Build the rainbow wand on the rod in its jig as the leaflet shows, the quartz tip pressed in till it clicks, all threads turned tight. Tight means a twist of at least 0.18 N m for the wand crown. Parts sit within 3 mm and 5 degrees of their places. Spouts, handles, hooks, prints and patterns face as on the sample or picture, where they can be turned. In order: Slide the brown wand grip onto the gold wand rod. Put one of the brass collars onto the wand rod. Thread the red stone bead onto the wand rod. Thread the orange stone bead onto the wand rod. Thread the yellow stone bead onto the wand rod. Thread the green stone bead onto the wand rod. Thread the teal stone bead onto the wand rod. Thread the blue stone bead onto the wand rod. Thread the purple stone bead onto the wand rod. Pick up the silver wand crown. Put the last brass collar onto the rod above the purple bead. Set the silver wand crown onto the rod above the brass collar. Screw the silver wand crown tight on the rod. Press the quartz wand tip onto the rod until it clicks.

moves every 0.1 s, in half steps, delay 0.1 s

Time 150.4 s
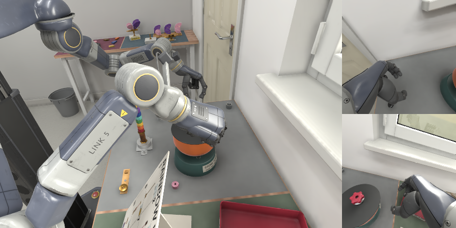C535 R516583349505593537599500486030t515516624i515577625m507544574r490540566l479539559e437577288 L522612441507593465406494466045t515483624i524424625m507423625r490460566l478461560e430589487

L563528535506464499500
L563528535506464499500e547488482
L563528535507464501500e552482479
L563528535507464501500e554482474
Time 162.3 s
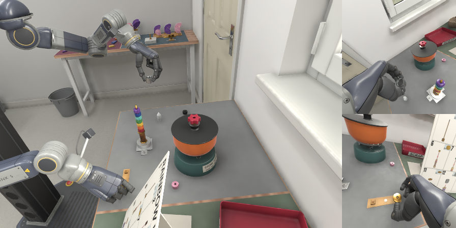C535 R450641355517593533589500454022t517521606i517573607m506544573r490540565l479539559e343609330 L474583434497597474401500512019t515471624i524437626m505437625r490457556l478458551e406570506

R499512503
hold
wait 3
Rt500503500i500496500
Rt500504500i500495500
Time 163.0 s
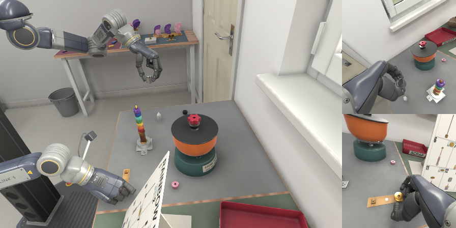C535 R451642355517593533589500454024t517520606i517574608m506544574r490540566l478539560e342609331 L474583434497597474401500512019t515471624i524437626m505437625r490457556l478458551e406570506

Rt500505500i500495500
Rt500504500i501495500
Ri501495500
Rt500502500i500495500
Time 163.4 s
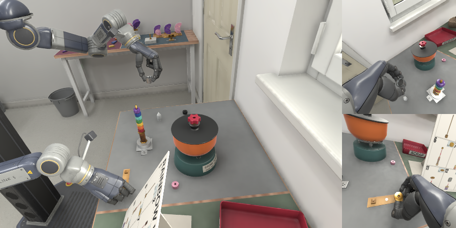C535 R451642355517593533589500454016t517525606i517567608m506544574r490540566l478539560e342609331 L474583434497597474401500512019t515471624i524437626m505437625r490457556l478458551e406570506

Rt500502500i500495500
Rt500503500i500495500
Rt500499500i500499500
Rt500502499i500497498m500500499r500500499l501500499
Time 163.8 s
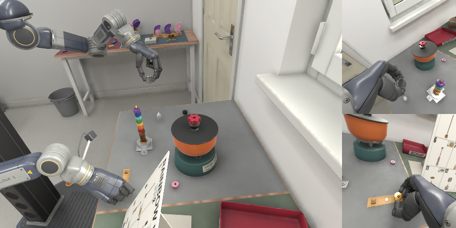C535 R451642355517593533589500454013t517526607i518564609m506544574r490540566l478539560e342609330 L474583434497597474401500512019t515471624i524437626m505437625r490457556l478458551e406570506

Rt500505497i501494496m500500497r500500497l501500497
Rt500507497i501493496
Rm500500497r500500497
Rt501507497i502491496m500500497r500500497l501500498
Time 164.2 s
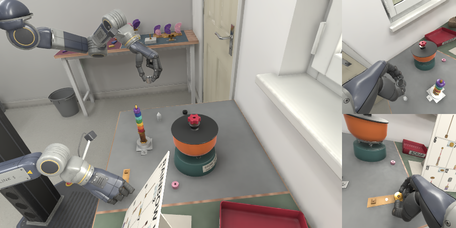C535 R450642355517593533589500454012t517527607i517564608m506544571r490540563l479539557e342609331 L474583434497597474401500512019t515471624i524437626m505437625r490457556l478458551e406570506

Rm500500497l501500498
Rm500500497r500500497l500500498
Rt500507497m500500497r500500497l500500498
hold
Rm500500497r500501497l500501498
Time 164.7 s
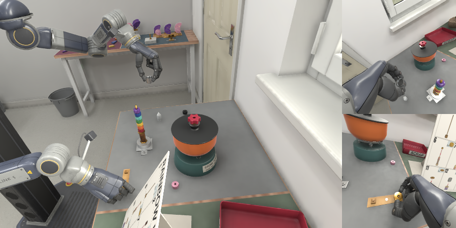C535 R451642355517593533589500454012t518527607i518564608m506544567r490540559l479539554e342609330 L474583434497597474401500512019t515471624i524437626m505437625r490457556l478458551e406570506

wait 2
Rm500501498r499501499l500501498
hold
R499500498
Rr500502499
hold
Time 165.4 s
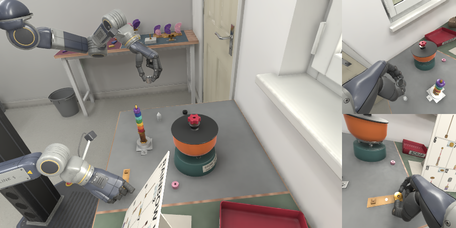C535 R451642355517593533589500454013t517527607i518564608m506545563r490543556l478541551e343609330 L474583434497597474401500512019t515471624i524437626m505437625r490457556l478458551e406570506

R497500499 Lt502486496i498511497m501507497
hold
R497498499 L497494499
R498478501e509494486 L497474499
R500454504e519490476 L499452498
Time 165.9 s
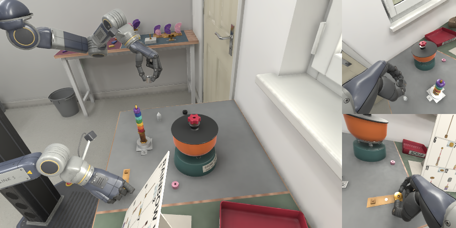C535 R451641355517593533589500454013t517527607i518564608m506545563r490543556l478541551e343609329 L474581434497597474401500512019t515471624i523437626m507438625r490457556l478458551e407569506

R504436525500494500500e537484472 L500432500
R510428549500490500500e556480469 L500424500
R515426567500486500500e573474471 L498432501500502500500
R518428574500484500500e583470477 L497450499
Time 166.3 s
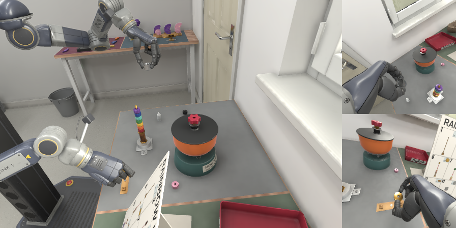C535 R453626364515593534591500460013t517527607i518564608m506545563r490543556l478541551e354605323 L475566434497597475401500513019t515471624i523437626m507438625r490457556l478458551e412560505

R518428578500484500500e588464483 L497472499
R518428578500486500500e590460491
R517428577502486499500e590456500 L498498501
R517428577502484499500e588454508
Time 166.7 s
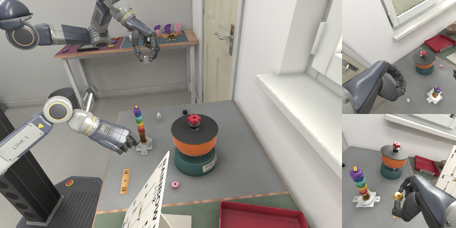C535 R457610381511593535595500470013t517527607i518564608m506545563r490543556l478541551e374596321 L475563434497597474401500513019t515471624i523437626m507438625r490457556l478458551e413557505

R517428577499484498500e586450518
R517428577500484500500e581448525 L497498499
R516430575502486499500e573448532
R515440567502488499500e562452533
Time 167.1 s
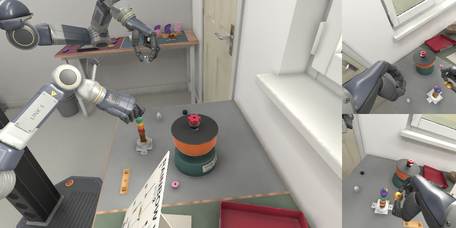C535 R461595398507593536598500482013t517527607i518564608m506545563r490543556l478541551e392584327 L475563434497597474401500513019t515471624i523437626m507438625r490457556l478458551e413557505

R509470547500490500500
R504502525500494500500
Lt501485496i499510497m499505498
R497504499
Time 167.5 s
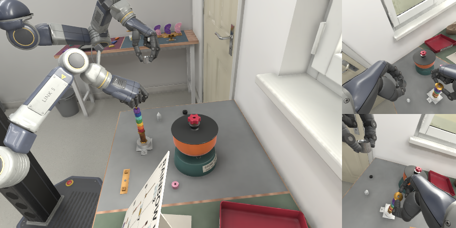C535 R463592405505593537599500486013t517527607i518564608m506545563r490543556l478541551e397581331 L475563435497597474401500513019t515471624i524437626m506438625r490457556l478458551e413557505

hold
hold
R497504499t501507496i501492497l500501500
R499508498
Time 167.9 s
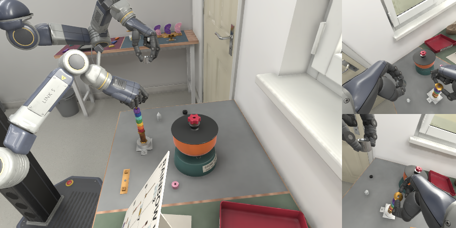C535 R463593405505593537599500486013t517527607i518564608m506545563r490543556l478541551e396582330 L475563434497597474401500513019t515471624i524437626m506438625r490457556l478458551e413557505

R499510498
R497512499
R497512499
R497512499
